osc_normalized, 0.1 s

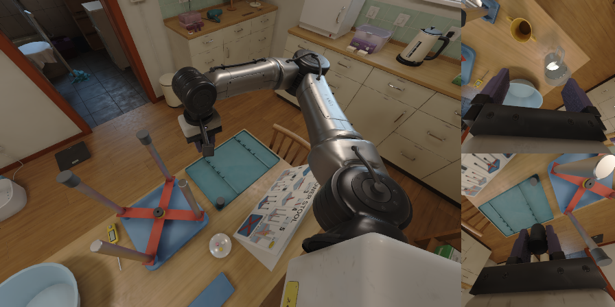R 380 -334 412, 0 0 -100, 65 76 0, 29. L 360 330 310, 0 0 -100, 0 100 0, 94. Base. Camera 188 -67 810, 22 -54 -81, -92 -38 0

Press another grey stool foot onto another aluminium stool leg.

[0.029, 0.115, 0.058, 0.000, 0.000, 0.000, 0.56, 0.000, 0.000, 0.000, 0.000, 0.000, 0.000, -1.00, 0.000, 0.000, 0.000]
